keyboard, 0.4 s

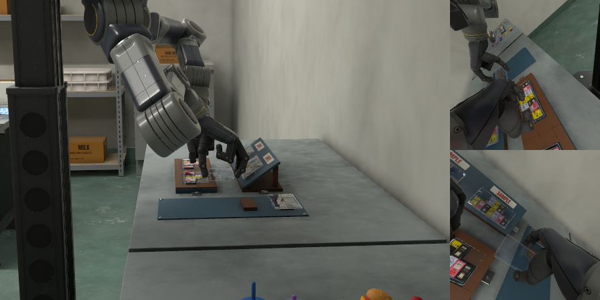R -9 342 1496, 0 100 0, 100 0 9, 58, tips 15 10 124, 24 84 126, 7 83 126, -10 41 59, -21 41 53. L -83 358 1657, 0 100 0, -9 0 100, 12, tips 17 -27 106, 17 -66 108, 7 -43 74, -10 -40 66, -21 -39 59. Base. Camera 407, 0 19 98, 100 0 0

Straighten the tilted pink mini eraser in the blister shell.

R> x15 L> a6 f10 s1 k1 q1 j11 x1
